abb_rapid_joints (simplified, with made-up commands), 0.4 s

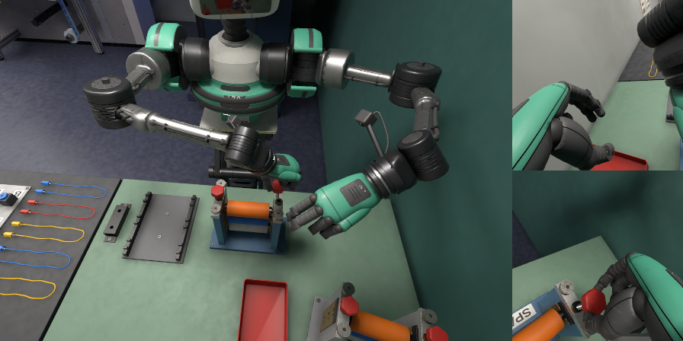R joints 101 11 -92 83 127 -67 -49, 375 140 296, 0 -2 -100, -44 90 -2, 18, tips 14 24 124, 15 68 125, 7 45 62, -10 43 56, -22 42 51. L joints 109 60 -95 85 139 -60 -31, 524 181 404, -5 -41 -91, -59 75 -30, 38, tips 15 -20 125, 24 -73 125, 6 -74 125, -10 -40 66, -22 -39 60. Torso joints 366. Base. Camera 775 98 849, -62 -3 -78, -6 100 1
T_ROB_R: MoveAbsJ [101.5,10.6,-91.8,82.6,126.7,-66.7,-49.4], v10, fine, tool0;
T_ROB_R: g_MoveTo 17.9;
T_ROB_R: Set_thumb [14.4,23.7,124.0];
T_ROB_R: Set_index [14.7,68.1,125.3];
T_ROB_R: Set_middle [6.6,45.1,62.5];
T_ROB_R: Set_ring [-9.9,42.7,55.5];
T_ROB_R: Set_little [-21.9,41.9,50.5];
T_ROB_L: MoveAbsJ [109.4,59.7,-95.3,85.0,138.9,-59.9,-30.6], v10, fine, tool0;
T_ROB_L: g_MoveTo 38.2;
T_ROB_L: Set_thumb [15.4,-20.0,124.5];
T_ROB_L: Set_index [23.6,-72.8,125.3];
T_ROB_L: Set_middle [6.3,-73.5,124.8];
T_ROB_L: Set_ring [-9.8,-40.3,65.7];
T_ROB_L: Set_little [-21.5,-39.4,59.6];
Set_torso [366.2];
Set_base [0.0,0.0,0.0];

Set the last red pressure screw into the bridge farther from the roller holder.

T_ROB_R: MoveAbsJ [100.2,8.4,-91.5,80.1,126.3,-67.2,-51.7], v40, fine, tool0;
T_ROB_R: g_MoveTo 2.7;
T_ROB_R: Set_thumb [16.0,36.0,121.4];
T_ROB_R: Set_index [16.4,56.2,122.5];
T_ROB_R: Set_middle [6.6,45.1,62.4];
T_ROB_R: Set_ring [-10.0,42.6,55.7];
T_ROB_R: Set_little [-21.3,41.5,50.9];
T_ROB_L: g_MoveTo 38.4;
T_ROB_L: Set_thumb [15.5,-20.0,124.5];
T_ROB_L: Set_index [23.6,-73.4,125.4];
T_ROB_L: Set_ring [-9.8,-40.4,65.8];
T_ROB_L: Set_little [-21.4,-39.2,59.6];
Set_base [0.0,-0.2,0.0];
